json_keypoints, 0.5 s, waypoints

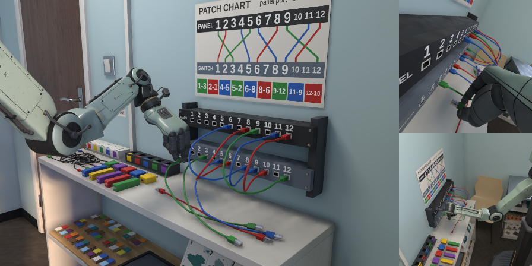R 181 623 128, 5 19 -98, 95 -31 -1, 2, tips 20 41 149, 22 70 150, 8 53 78, -14 51 69. Base. Camera 698 -254 411, -45 87 -20, 89 45 0
{"arm": {"points": [174.4, 600.1, 245.2, 170.6, 625.9, 127.6, 191.0, 619.2, 127.4], "thumb": [19.5, 41.1, 148.8], "index": [21.8, 70.2, 150.4], "middle": [8.1, 53.2, 77.5], "ring": [-13.6, 51.1, 69.1]}, "base": [0.0, 0.0, 0.000]}

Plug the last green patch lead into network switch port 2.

{"arm": {"points": [178.7, 630.4, 247.6, 176.0, 644.3, 128.0, 194.8, 637.5, 128.4], "thumb": [21.0, 47.4, 147.4], "index": [22.8, 63.2, 148.4], "middle": [8.1, 53.2, 78.6], "ring": [-13.6, 51.1, 68.8]}}
